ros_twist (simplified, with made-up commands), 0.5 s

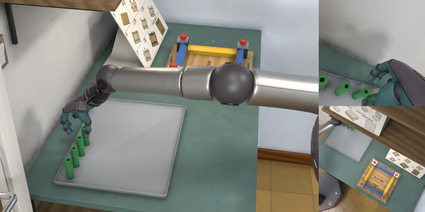R 825 -20 898, 0 0 -100, 96 -27 0, 40, tips 15 19 125, 24 74 126, 6 74 125, -10 41 66, -21 39 60. Base. Camera 401 1027 1755, 14 -81 -57, -99 -17 0

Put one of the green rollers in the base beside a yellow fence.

twist: {linear: {x: -0.002, y: -0.002, z: -0.001}, angular: {x: 0.00, y: 0.00, z: 0.00}}
gripper: {position: 0.040}
thumb: {thumb_x: 0.000, thumb_y: 0.000, thumb_z: 0.000}
index: {index_x: 0.000, index_y: 0.000, index_z: 0.000}
middle: {middle_x: 0.000, middle_y: 0.000, middle_z: 0.000}
ring: {ring_x: 0.000, ring_y: 0.000, ring_z: 0.000}
little: {little_x: 0.000, little_y: 0.000, little_z: 0.000}
cmd_vel: {linear: {x: 0.000, y: 0.000}, angular: {z: 0.000}}
